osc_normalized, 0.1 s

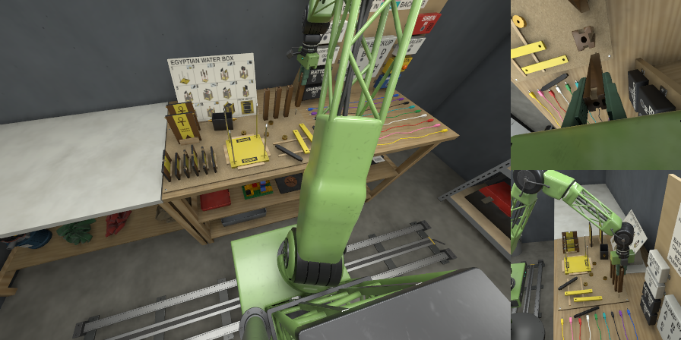R 766 -253 177, 0 0 -100, 100 1 0, 23. Camera 11 176 599, 57 -15 -81, -25 -97 0

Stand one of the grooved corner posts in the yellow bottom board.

[-0.001, 0.000, 0.152, 0.000, 0.000, 0.000, 0.77]
